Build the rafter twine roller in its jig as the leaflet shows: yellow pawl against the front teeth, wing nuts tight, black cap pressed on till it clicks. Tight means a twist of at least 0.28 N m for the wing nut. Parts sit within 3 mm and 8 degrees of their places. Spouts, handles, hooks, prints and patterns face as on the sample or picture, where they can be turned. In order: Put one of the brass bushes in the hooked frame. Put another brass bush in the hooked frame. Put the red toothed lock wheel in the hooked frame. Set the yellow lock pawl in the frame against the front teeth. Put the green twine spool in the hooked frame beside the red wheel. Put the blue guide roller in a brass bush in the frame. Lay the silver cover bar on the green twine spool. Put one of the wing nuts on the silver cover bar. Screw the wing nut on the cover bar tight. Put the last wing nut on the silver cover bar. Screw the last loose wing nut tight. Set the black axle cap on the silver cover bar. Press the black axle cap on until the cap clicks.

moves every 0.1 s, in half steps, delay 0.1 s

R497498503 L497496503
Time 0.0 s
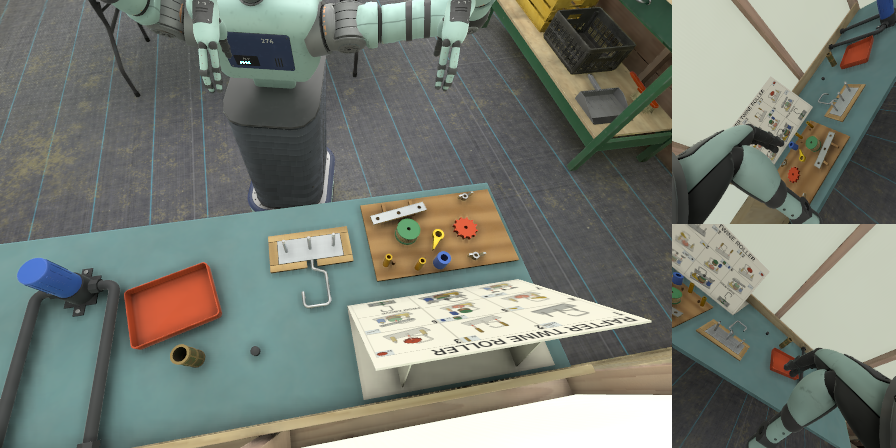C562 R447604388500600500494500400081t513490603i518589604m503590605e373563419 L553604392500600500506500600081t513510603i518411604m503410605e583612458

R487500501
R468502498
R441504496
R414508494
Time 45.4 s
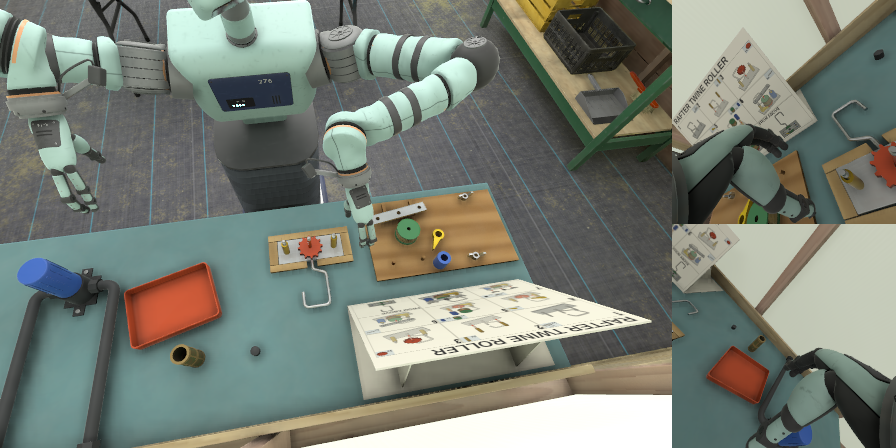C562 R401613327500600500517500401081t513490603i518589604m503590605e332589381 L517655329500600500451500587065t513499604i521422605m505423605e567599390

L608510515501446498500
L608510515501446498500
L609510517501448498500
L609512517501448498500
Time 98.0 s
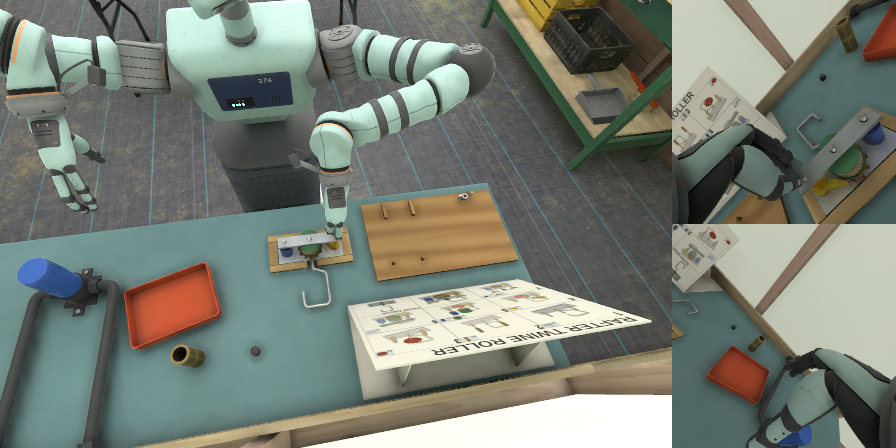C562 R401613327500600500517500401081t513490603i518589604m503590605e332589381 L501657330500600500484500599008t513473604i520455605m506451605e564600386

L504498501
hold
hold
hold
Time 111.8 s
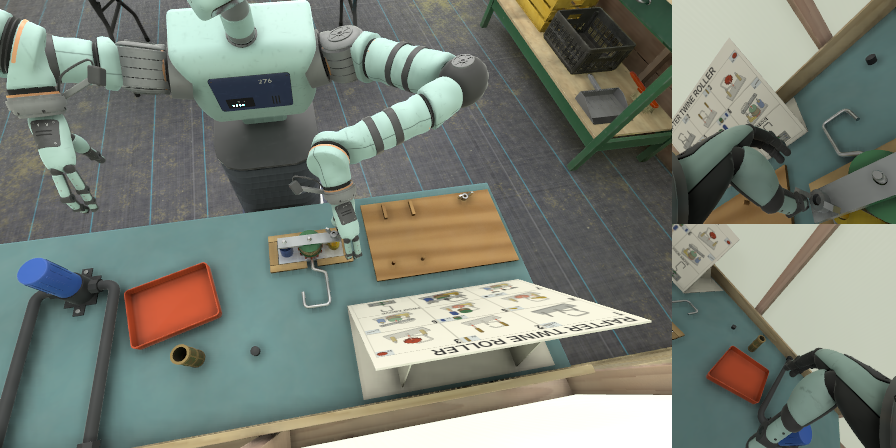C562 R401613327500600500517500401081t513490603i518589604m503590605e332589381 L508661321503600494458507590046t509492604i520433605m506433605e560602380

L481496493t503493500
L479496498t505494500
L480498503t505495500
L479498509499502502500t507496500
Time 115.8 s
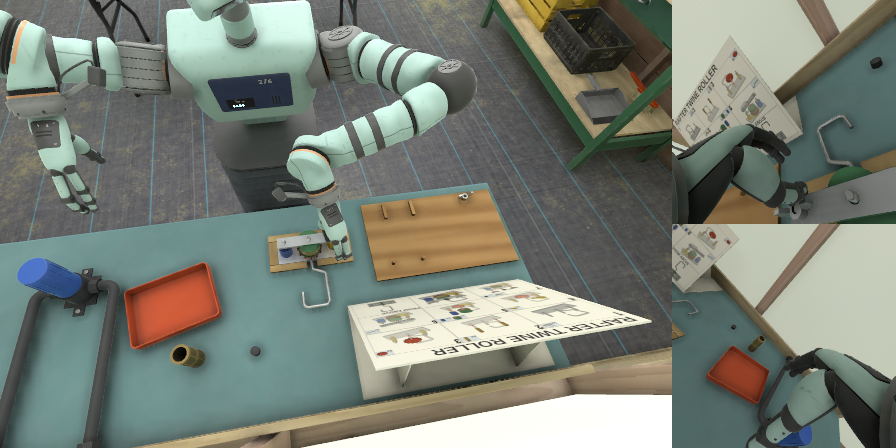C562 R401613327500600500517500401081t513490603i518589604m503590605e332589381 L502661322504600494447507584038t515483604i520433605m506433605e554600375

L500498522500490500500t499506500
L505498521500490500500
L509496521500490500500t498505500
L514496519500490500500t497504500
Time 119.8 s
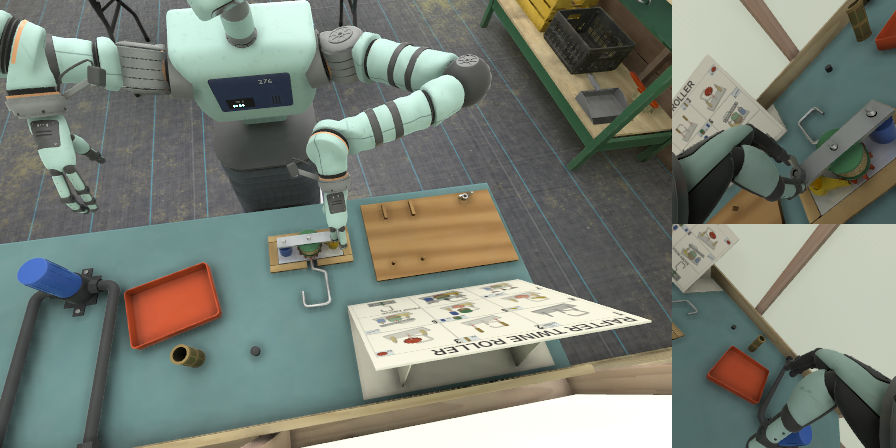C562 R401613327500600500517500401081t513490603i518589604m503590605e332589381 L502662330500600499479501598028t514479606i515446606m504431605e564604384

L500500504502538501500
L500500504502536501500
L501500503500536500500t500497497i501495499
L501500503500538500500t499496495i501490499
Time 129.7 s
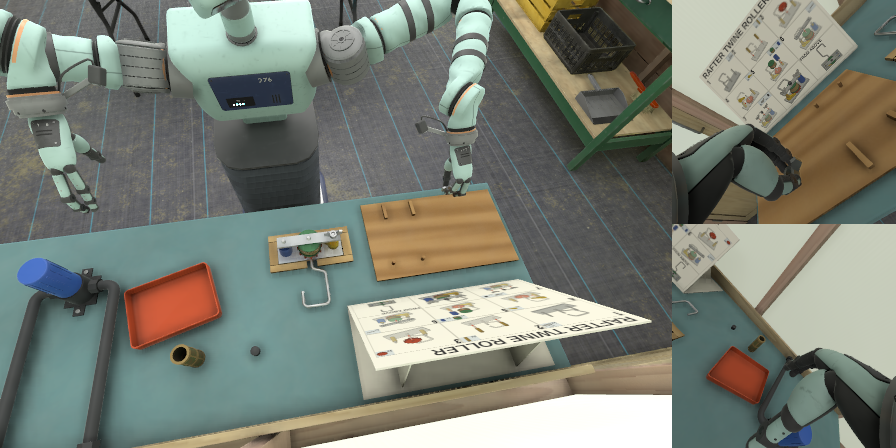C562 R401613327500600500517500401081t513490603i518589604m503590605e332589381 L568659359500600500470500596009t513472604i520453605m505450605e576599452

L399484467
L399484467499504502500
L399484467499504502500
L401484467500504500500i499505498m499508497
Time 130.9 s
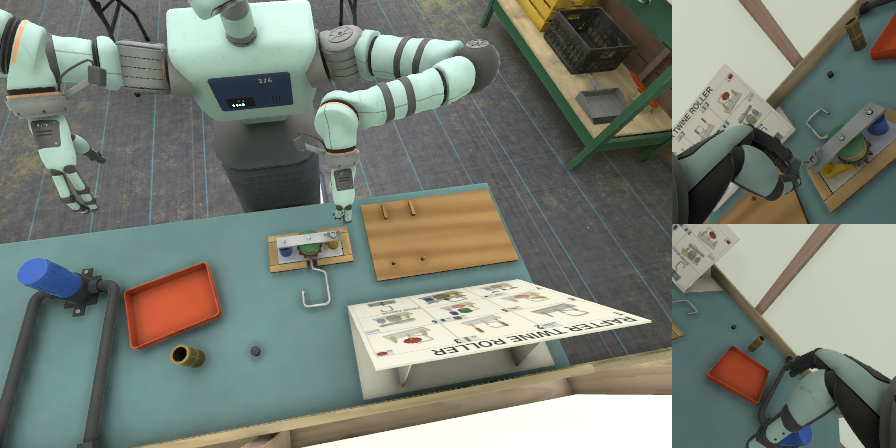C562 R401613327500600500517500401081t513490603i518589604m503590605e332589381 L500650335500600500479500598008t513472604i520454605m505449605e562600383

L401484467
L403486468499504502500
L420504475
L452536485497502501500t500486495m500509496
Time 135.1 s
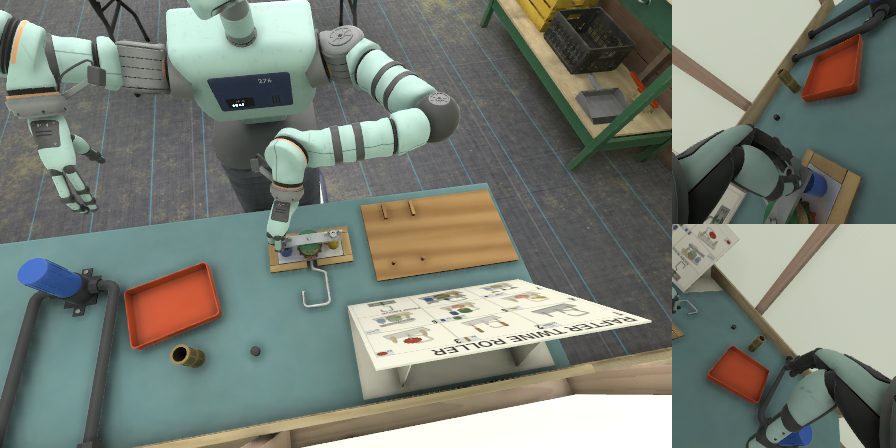C562 R401613327500600500517500401081t513490603i518589604m503590605e332589381 L473662326500600500518500598012t513474604i520452605m505448605e550612368

Lt500506500i500492500m500494500
Lt500510500i500487500m500489500
Lt500512500i500485500m500487500
hold
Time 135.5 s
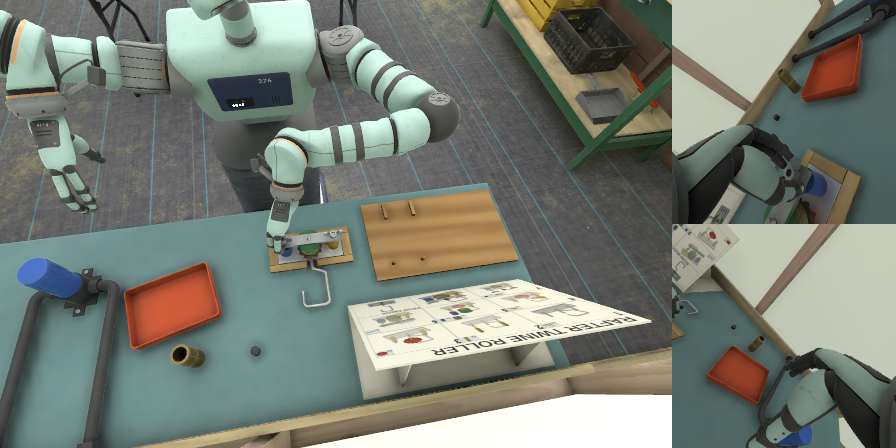C562 R401613327500600500517500401081t513490603i518589604m503590605e332589381 L473662326500600500518501598033t513484605i520439605m505438605e550612368

hold
hold
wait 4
L501496503
L501494503
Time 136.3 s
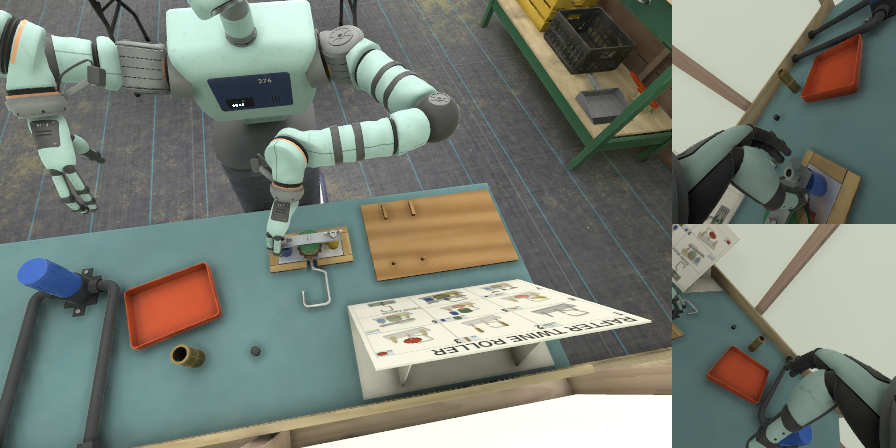C562 R401613327500600500517500401081t513490603i518589604m503590605e332589381 L473662326500600500518501598043t513489605i520433605m505433605e550612368

L501492503
L501490503
L501490503
L501490503
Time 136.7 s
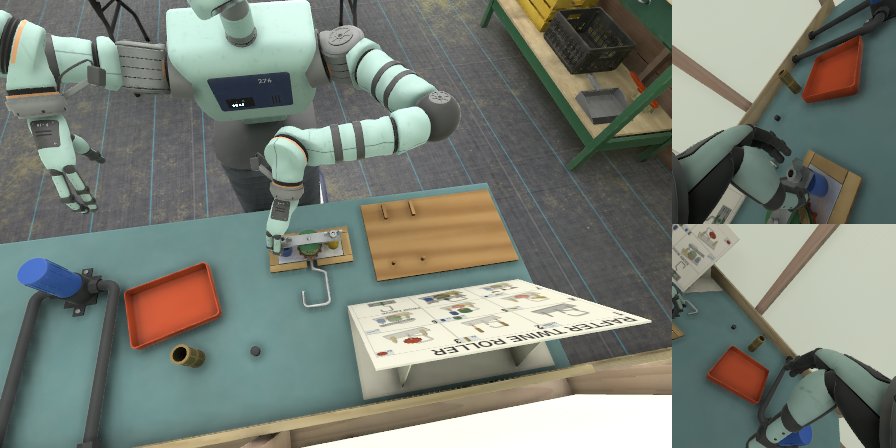C562 R401613327500600500517500401081t513490603i518589604m503590605e332589381 L473661326500600500518500598043t513489605i520433605m505433605e550611368

hold
L499494502
hold
hold
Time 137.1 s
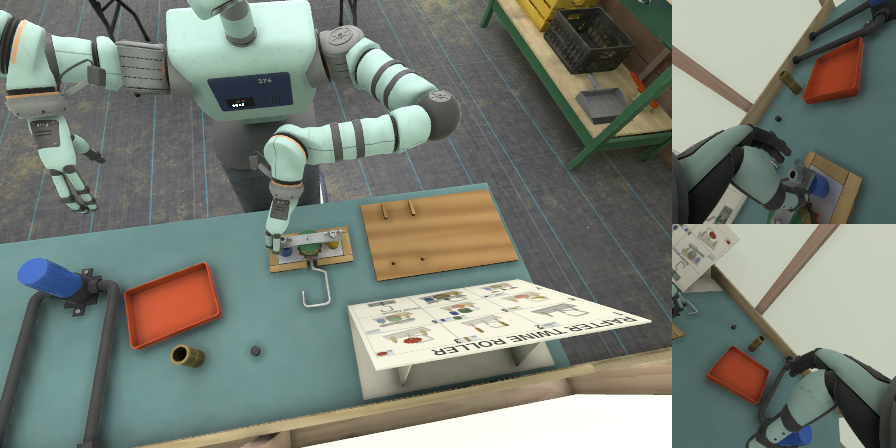C562 R401613327500600500517500401081t513490603i518589604m503590605e332589381 L473660326500600500518501598043t513489605i520433605m505433605e550611369

hold
L511498494496498500500
L521498485493496502500
L518498481493494502500
L514498482491494501500
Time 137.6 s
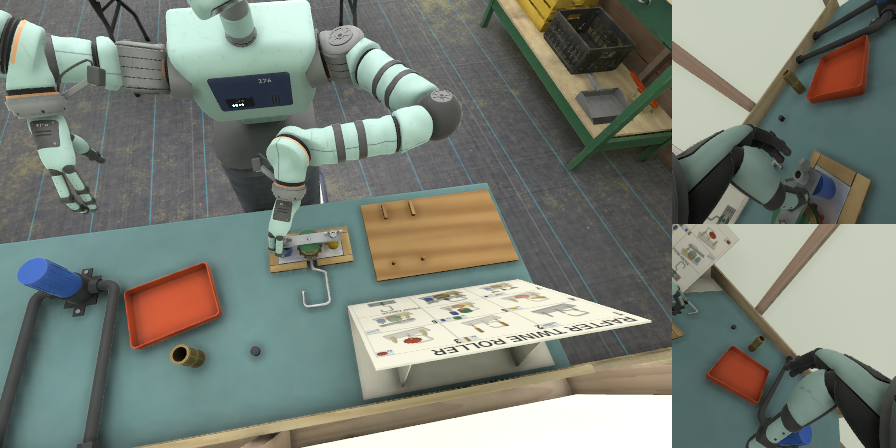C562 R401613327500600500517500401081t513490603i518589604m503590605e332589381 L475660324499600497517503599043t513489605i520433605m505433605e551612369

L509498482494494500500
L506498481
L501498481500496500500
L496498483500494500500t499498500
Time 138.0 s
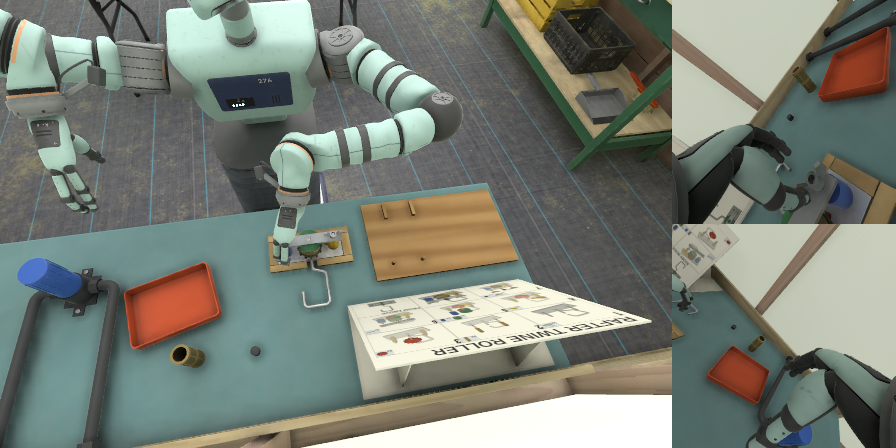C562 R401613327500600500517500401081t513490603i518589604m503590605e332589381 L477660318499600493512507599045t513491605i520433605m505433605e551613369

L491498486500494500500t499496500
L485496488500494500500
L483496493497494501500t501495500
L482498497497494501500t502494500
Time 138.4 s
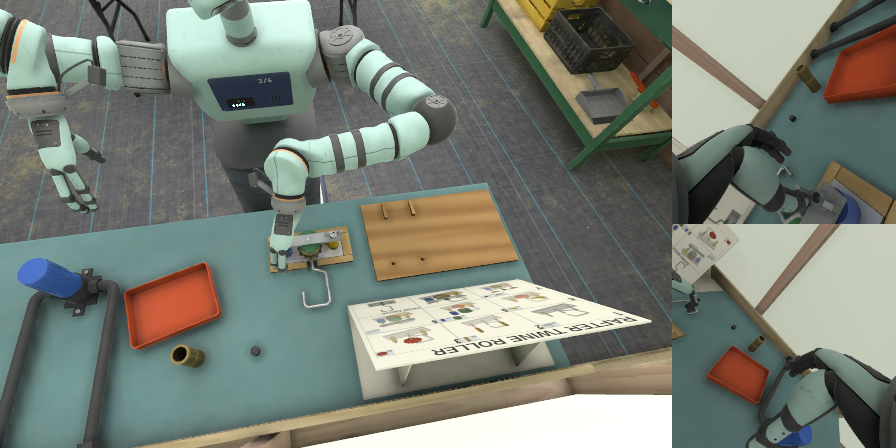C562 R401613327500600500517500401081t513490603i518589604m503590605e332589381 L475660315500600494508506599046t510491604i520433605m505433605e547613366

L480498503500494500500t504494500
L480498507500494500500t506495500
L482496512500494500500
L486498518500494500500t507497500
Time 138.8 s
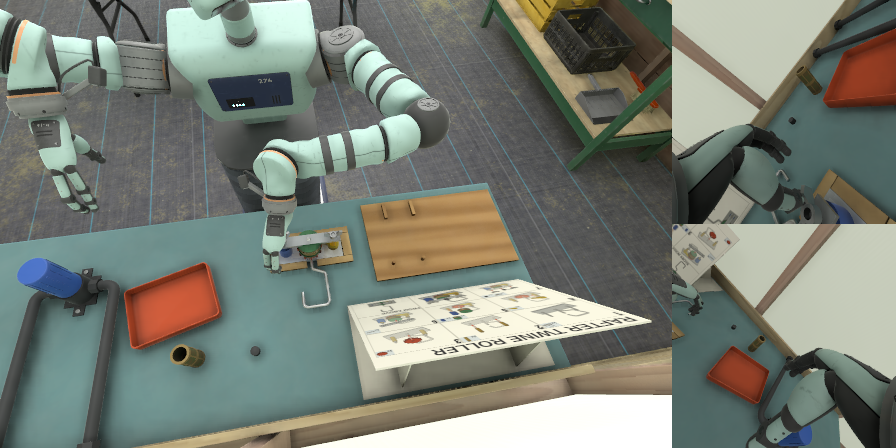C562 R401613327500600500517500401081t513490603i518589604m503590605e332589381 L471660315500600493504507600042t508487604i520433605m505433605e544612365

L489498522500494500500t507500500
L494498526499494502500
L501498524500494500500t504504500
L508498523500494500500t502505501
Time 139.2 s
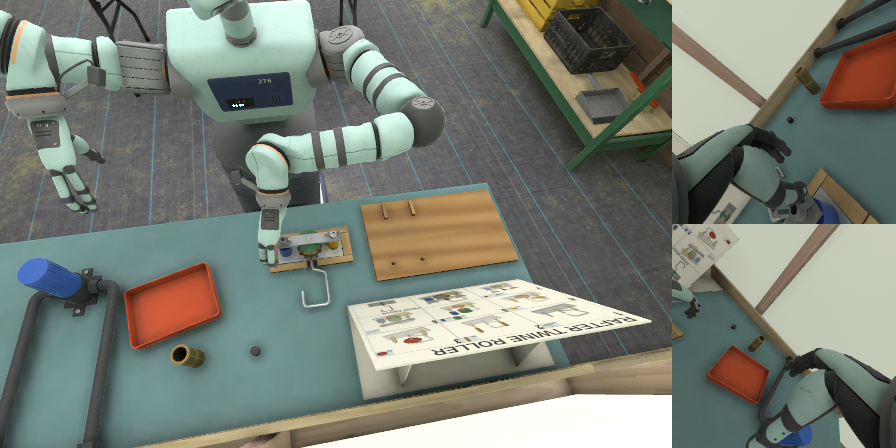C562 R401613327500600500517500401081t513490603i518589604m503590605e332589381 L469660319500600493500507600037t515483604i520433605m505433605e542610364

L513498520t500506501
L517498517500496500500t498506501
L522496511500494500500t497505500
L523496507500494500500t496504500
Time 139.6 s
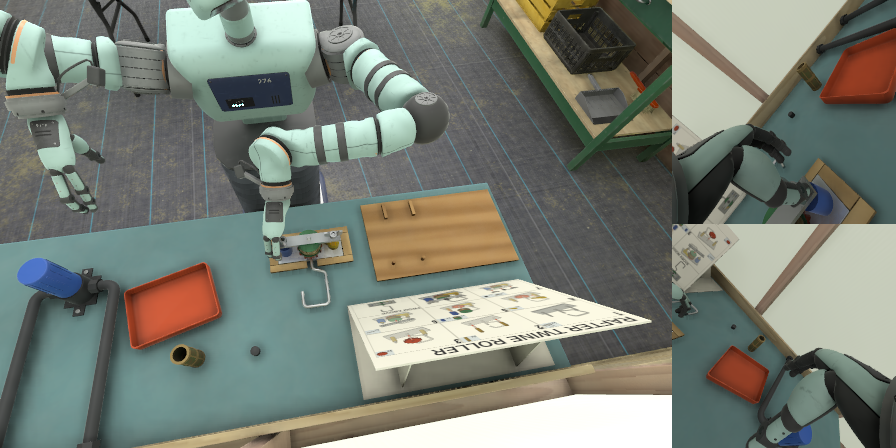C562 R401613327500600500517500401081t513490603i518589604m503590605e332589381 L471660323500600493496507600041t517487605i520433605m505433605e543609365

L523496503500494500500t496503500
L522498498500494500500t495503500
L520498493500494500500
L518496488500496500500t495501499
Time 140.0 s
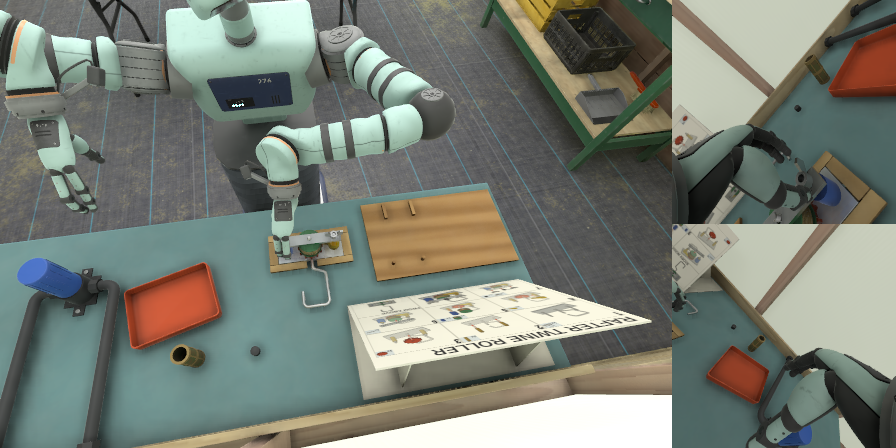C562 R401613327500600500517500401081t513490603i518589604m503590605e332589381 L476660322501600493491507599044t515490605i520433605m505433605e547608367

L513498484500496500500t494500499
L509498482500494500500
L503496482498494499500t495497499
L498496482498496499500t496496500
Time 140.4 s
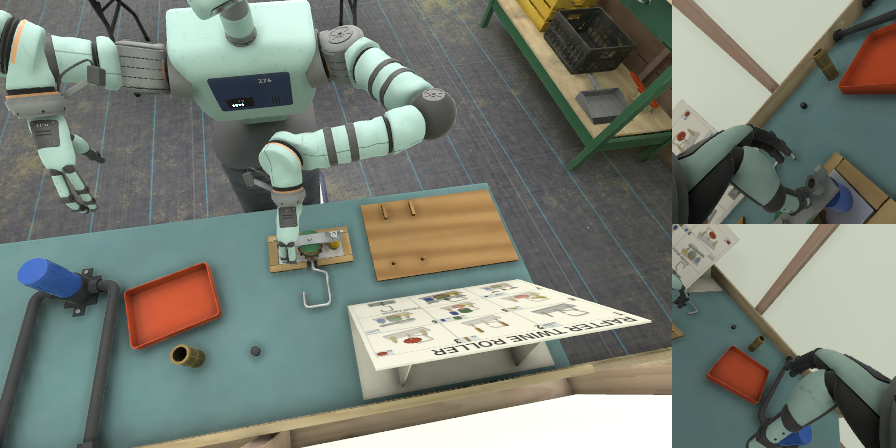C562 R401613327500600500517500401081t513490603i518589604m503590605e332589381 L478660319501600494487506599048t512493604i520433605m505433605e546609367

L493498486500496500500t498494500
L490498487500494500500t499493500
L487496490500494500500t501492500
L480496496498494499500t503491500
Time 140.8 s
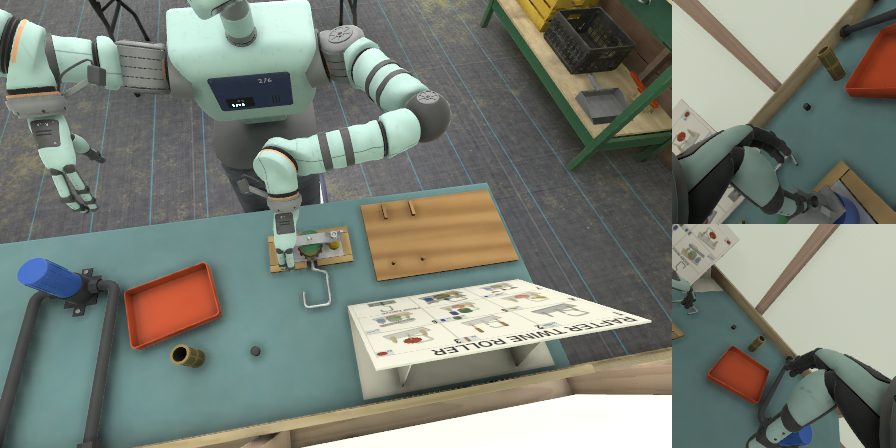C562 R401613327500600500517500401081t513490603i518589604m503590605e332589381 L477660316501600494483507598047t508493604i520433605m505433605e543609365

L480498503498494499500t506492500
L480498507499494502500t506494500
L482498512499494502500t507496500
L484498518500496500500t509497501
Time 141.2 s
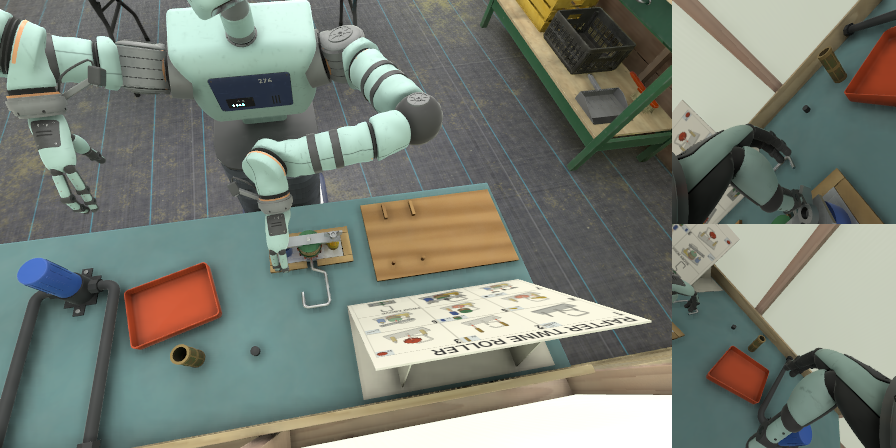C562 R401613327500600500517500401081t513490603i518589604m503590605e332589381 L473660315502600493479507598041t507486604i520433605m505433605e539608363

L487498521500494500500t510499501
L491498522500494500500t509502501
L497498525500494500500t508506501
L506498524500494500500t504507501
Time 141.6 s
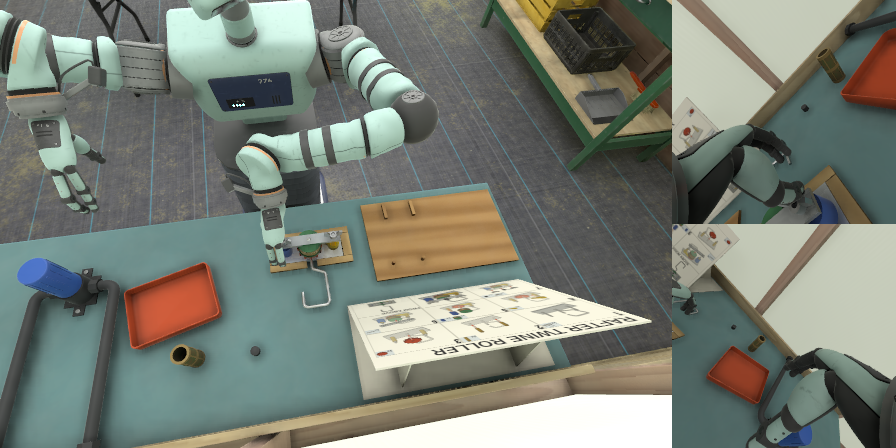C562 R401613327500600500517500401081t513490603i518589604m503590605e332589381 L471660319502600493476507597035t514481604i520433605m505433605e537606362

L513498522500494500500t501507501
L519498518500494500500t499507500
L521498513500494500500t497506500
L520496508500496500500t496505500
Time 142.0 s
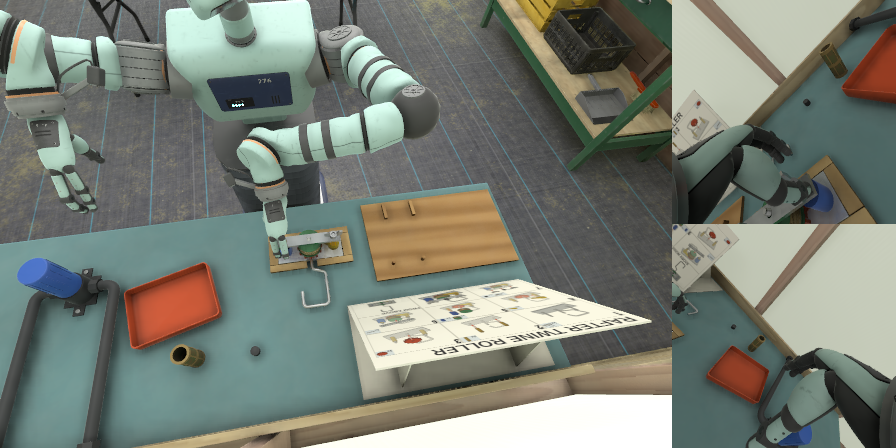C562 R401613327500600500517500401081t513490603i518589604m503590605e332589381 L473661323502600493471507595041t519487605i520433605m505433605e538604363

L522496504500496500500t495504500
L522498498500494500500t494503500
L520498493500494500500t494501499
L519496490500494500500t494500499
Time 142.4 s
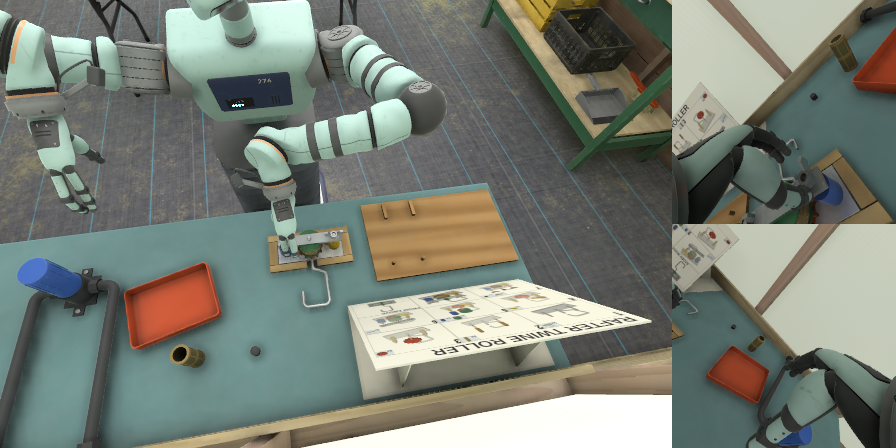C562 R401613327500600500517500401081t513490603i518589604m503590605e332589381 L478661323502600493467507594046t516491605i520433605m505433605e541603365

L514496486500496500500t494499499
L509498482500496500500t494497500
L503498482500494500500t495496500
L498498482500494500500t497494500
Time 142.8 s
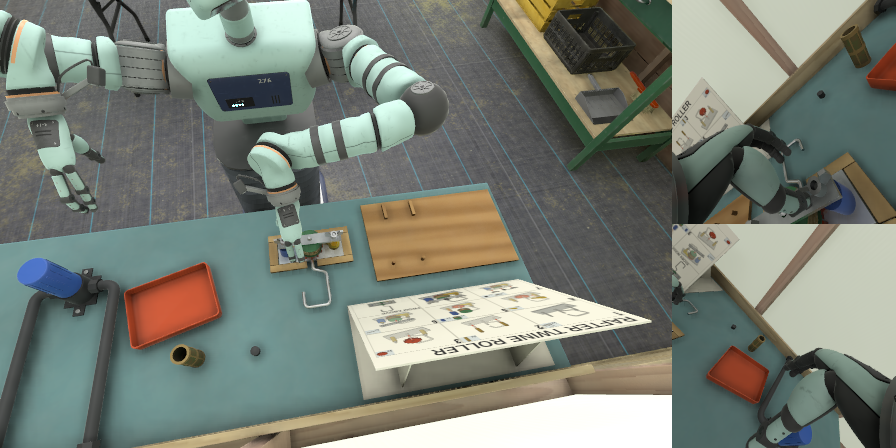C562 R401613327500600500517500401081t513490603i518589604m503590605e332589381 L480661320503600494464507593048t512493604i520433605m505433605e541604365

L493498484498494499500t498493500
L490498487t500492500
L490496492499496502500t503492500
L489496496499494502500t506492500
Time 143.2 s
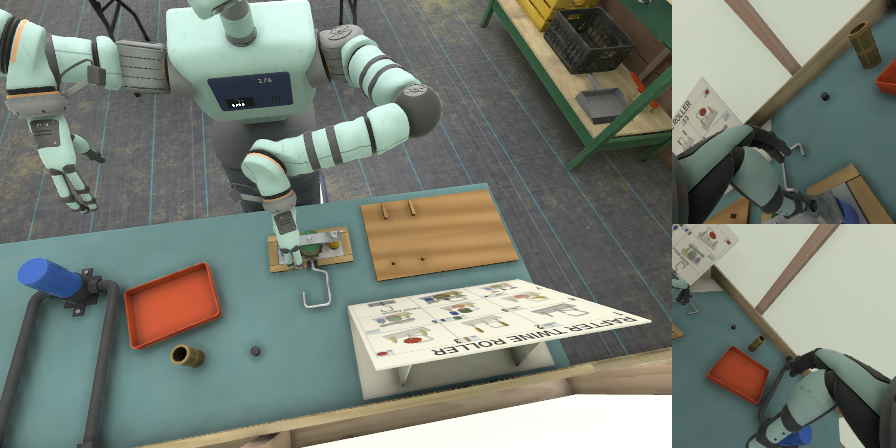C562 R401613327500600500517500401081t513490603i518589604m503590605e332589381 L479661316503600494460507591046t506492604i520433605m505433605e538604363

Lt506494500
Lt507495500
L499498502t507496500
Lt507497500
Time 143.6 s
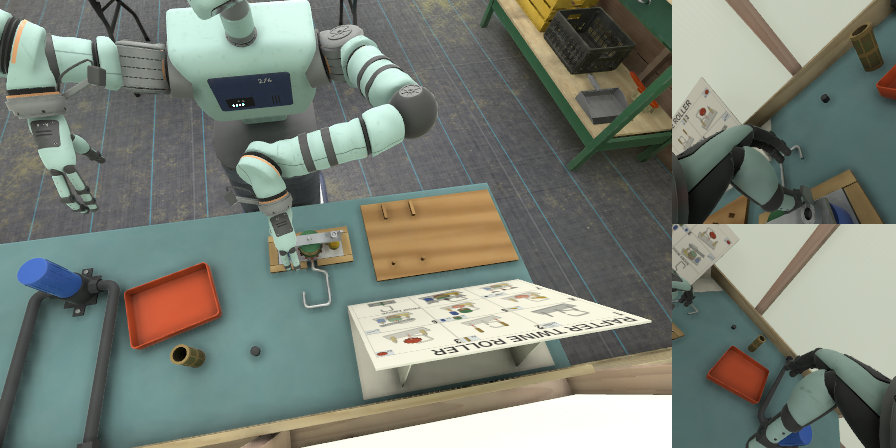C562 R401613327500600500517500401081t513490603i518589604m503590605e332589381 L477661315503600494458507590042t508487604i520433605m505433605e536604363

Lt507497500
Lt507497500
L497498501t506498500
L488498502t506498501
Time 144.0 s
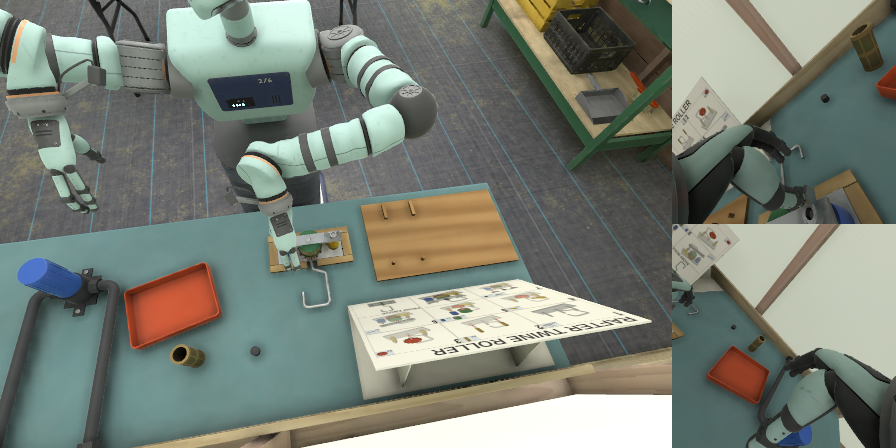C562 R401613327500600500517500401081t513490603i518589604m503590605e332589381 L477661315503600494458507590041t512486604i520433605m505433605e536604363

L481498505t505499501
L479498509
L483498515t503502500
L486496518t501504500
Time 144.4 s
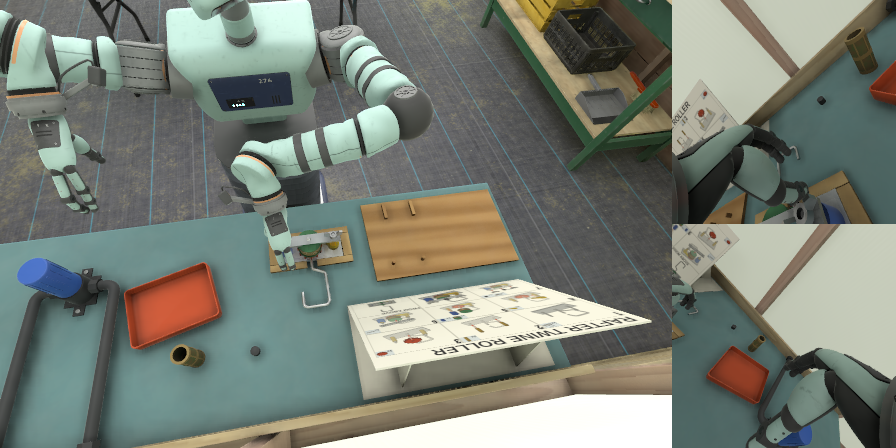C562 R401613327500600500517500401081t513490603i518589604m503590605e332589381 L474661316503600494458507590038t516483605i520433605m505433605e533603362

L492496520t500505500
L497498523t499505500
L503498525t498505500
L508498523t497505500
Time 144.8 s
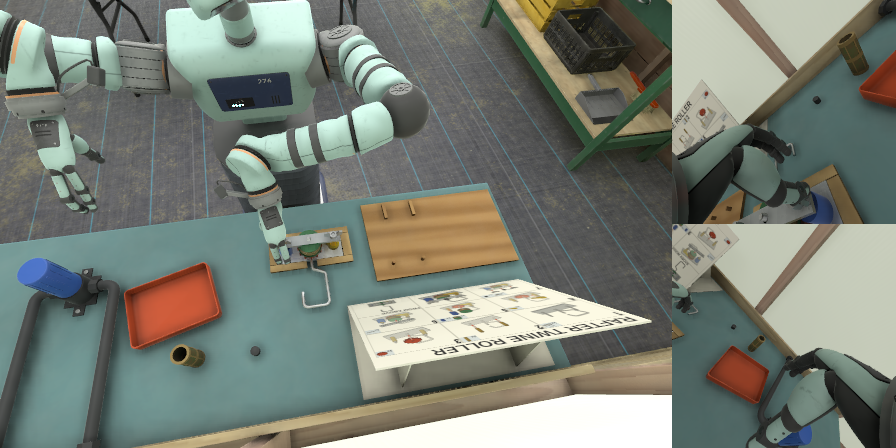C562 R401613327500600500517500401081t513490603i518589604m503590605e332589381 L472661320503600493458507590040t517486605i520433605m505433605e532601362

L512498518t496505500
L516496515
L519496512t496504500
L521496506
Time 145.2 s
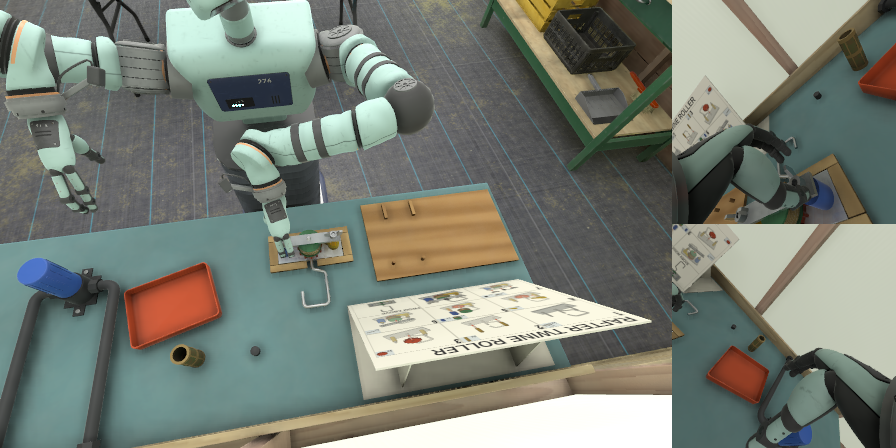C562 R401613327500600500517500401081t513490603i518589604m503590605e332589381 L475661323503600493458507590043t515489605i520433605m505433605e535600363

L523496503
L522498498t496502499
L518498492t495500499
L516498487
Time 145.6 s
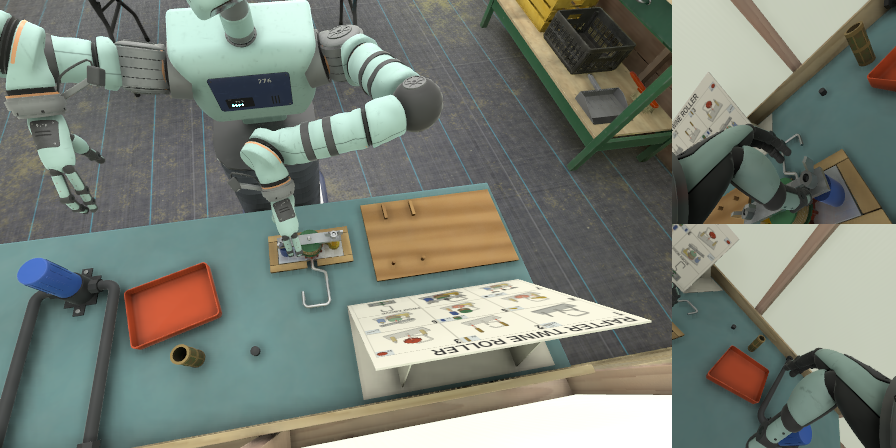C562 R401613327500600500517500401081t513490603i518589604m503590605e332589381 L478661323503600493458507590046t514491605i520433605m505433605e538601365

L513498484t496498500
L507498481t496496500
L501498481t497495500
L496498483t498494500
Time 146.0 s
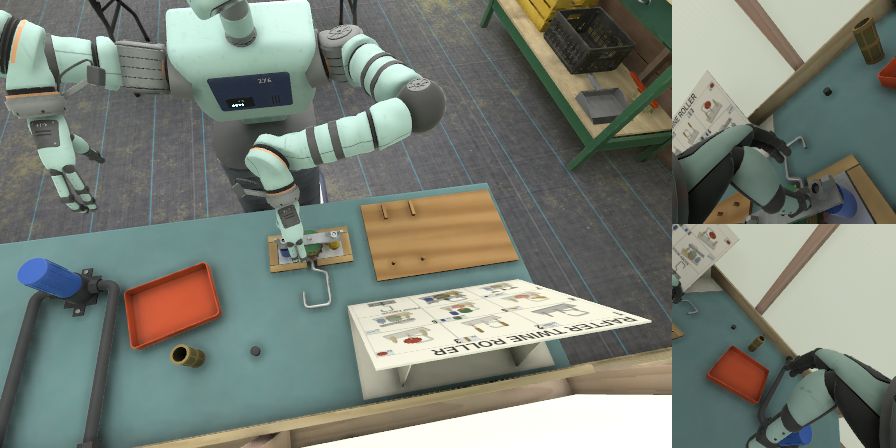C562 R401613327500600500517500401081t513490603i518589604m503590605e332589381 L480661319503600494457507590048t511493604i520433605m505433605e539602365

L491498486t500493500
L487496489t502492500
L482496491t504492500
L480498496t506493500e483514489
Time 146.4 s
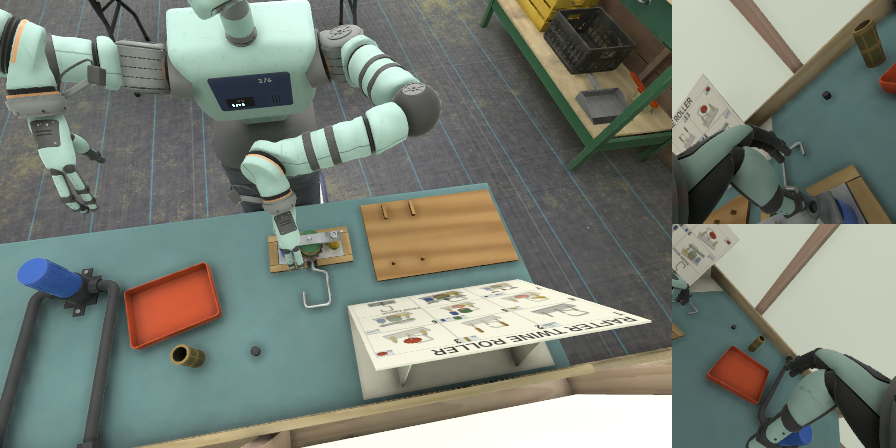C562 R401613327500600500517500401081t513490603i518589604m503590605e332589381 L478661316503600494458507590043t507489604i520433605m505433605e536603363

L480498503t507495500e482508491
L480498507t508496501e481500493
L480498512t509498501e483500493
L484498518t509500501
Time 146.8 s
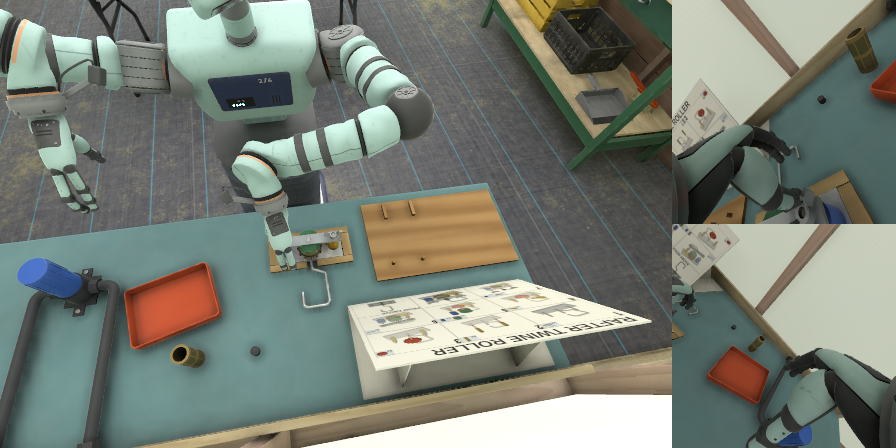C562 R401613327500600500517500401081t513490603i518589604m503590605e332589381 L474661316503600494458507590038t509483604i520433605m505433605e533604362

L487498521t508503500
L493498523t505505500
L501496524t502506500
L508496523t500506500
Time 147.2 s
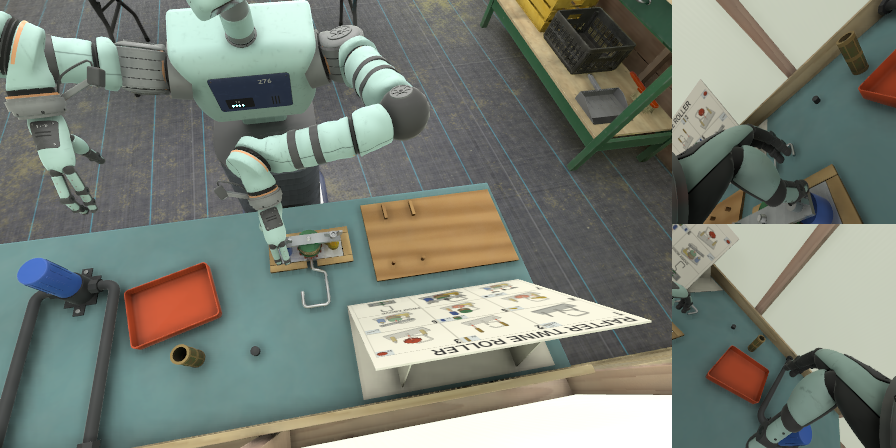C562 R401613327500600500517500401081t513490603i518589604m503590605e332589381 L472661320503600494458507590038t518484604i520433605m505433605e532602362

L513498520t498506500
L518498516t496505500
L519498512t495504501
L520498508t495503501
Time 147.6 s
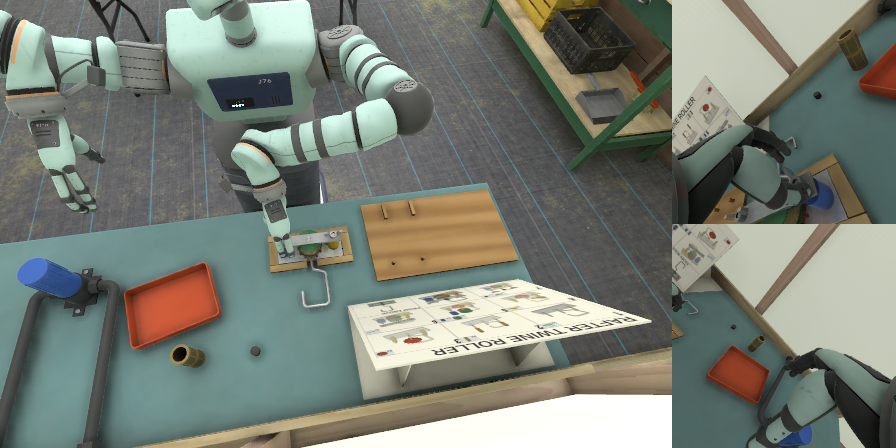C562 R401613327500600500517500401081t513490603i518589604m503590605e332589381 L475661323503600493458507590043t517488604i520433605m505433605e535601363

L521498502t494503500
L520498497t494502500
L520498493t494501500
L518498488
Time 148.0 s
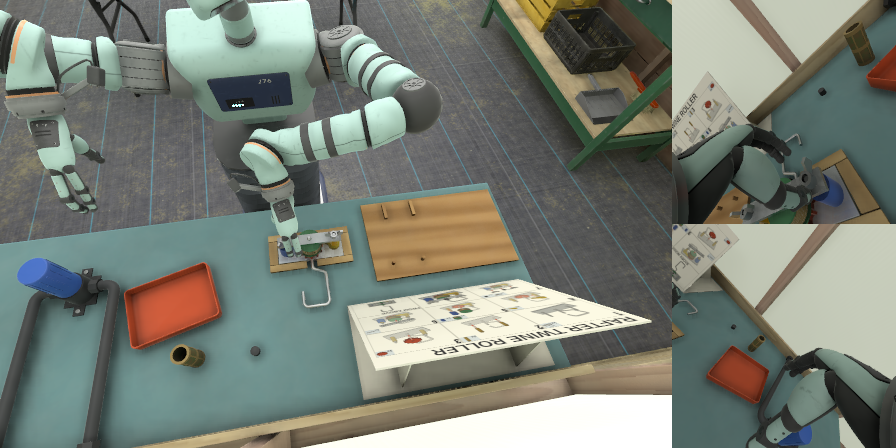C562 R401613327500600500517500401081t513490603i518589604m503590605e332589381 L478661323503600494458507590045t515491605i520433605m505433605e538601364

L512496485t495498499
L507496483
L503498482t497495499
L500498485
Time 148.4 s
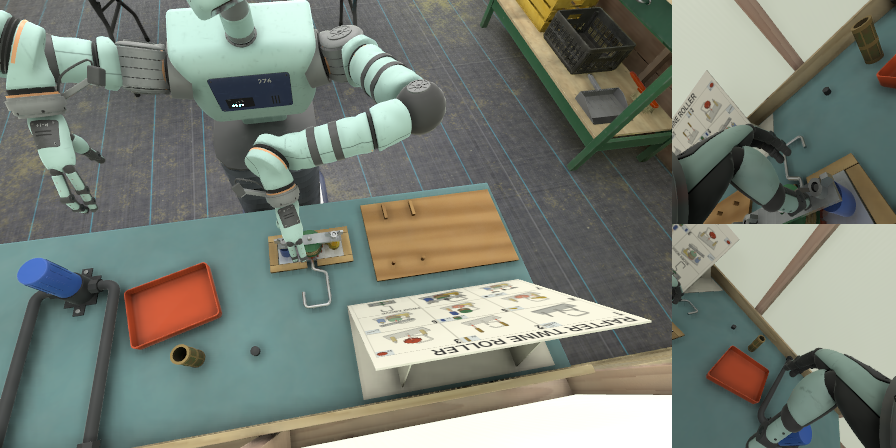C562 R401613327500600500517500401081t513490603i518589604m503590605e332589381 L480661320503600494457507590048t511493605i520433605m505433605e539603365

L497496490t500493500
L500496496t501493500
Lt502492500
Lt503492500
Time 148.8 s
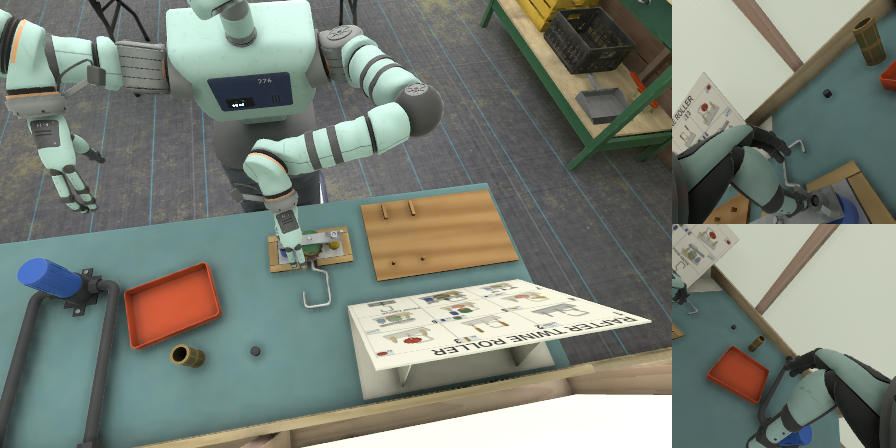C562 R401613327500600500517500401081t513490603i518589604m503590605e332589381 L480661317503600494458507590046t509492604i520433605m505433605e539604364

hold
Lt503493500
Lt504494500
L497496497500498500500
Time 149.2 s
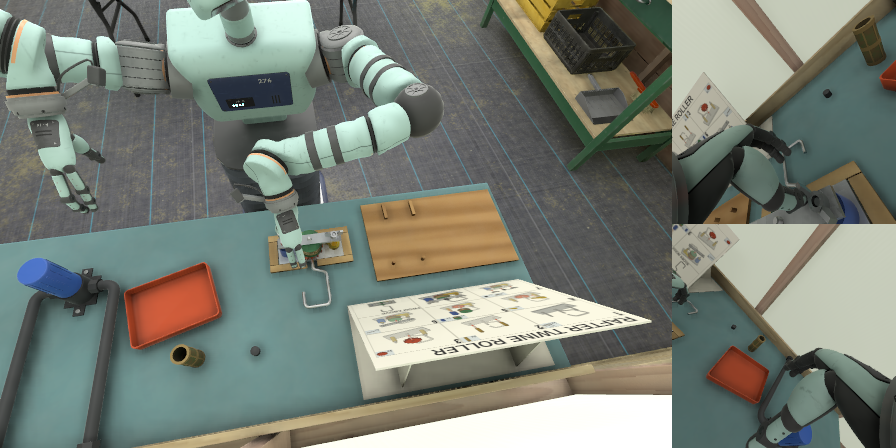C562 R401613327500600500517500401081t513490603i518589604m503590605e332589381 L480661317503600494458507590043t510489604i520433605m505433605e539604364

L492496493500496500500
L488496491500494500500t503495499
L485496494500492500500t503496499
L483496500498492499500t504497500
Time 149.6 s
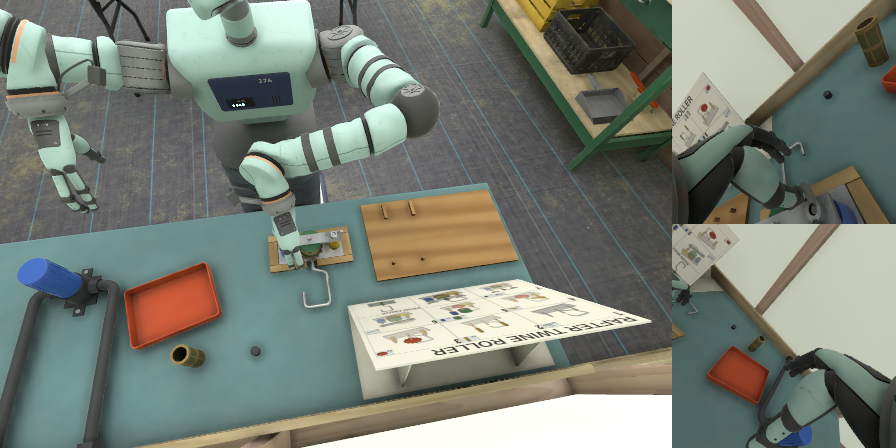C562 R401613327500600500517500401081t513490603i518589604m503590605e332589381 L478661316503600494456507589040t511486604i520433605m505433605e536603363

L481498503498492499500t505498500
L482498508499492502500t505500500
L484498513499492502500
L489498517500492500500t503504501
